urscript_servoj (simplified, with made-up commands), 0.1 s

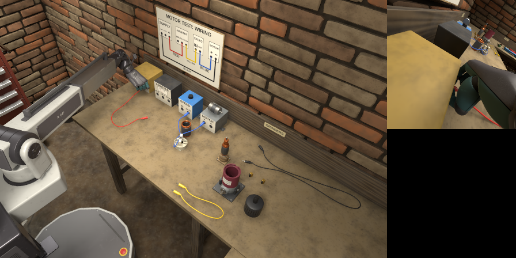R joints -27 80 282 -38 -89 122, 777 229 883, 19 0 -98, 3 -100 0, 0, tips 15 37 105, 19 56 104, 7 33 70, -8 29 64, -17 31 57. Torso joints 704. Base. Camera 11 -858 1957, 50 45 -74, 68 -73 1
servoj([-0.4666, 1.4018, 0.282, -0.6591, -1.5525, 2.1346])
rq_move(255)
set_thumb([0.015, 0.037, 0.105])
set_index([0.019, 0.056, 0.104])
set_middle([0.007, 0.033, 0.070])
set_ring([-0.008, 0.029, 0.064])
set_little([-0.017, 0.031, 0.057])
set_torso([0.704])
set_base([0.000, 0.000, 0.0000])

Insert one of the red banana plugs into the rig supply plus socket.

servoj([-0.4664, 1.4009, 0.282, -0.6578, -1.5528, 2.1347])
rq_move(253)
set_thumb([0.016, 0.036, 0.104])
set_index([0.019, 0.058, 0.104])
set_ring([-0.007, 0.029, 0.064])
set_base([0.000, 0.000, -0.0001])
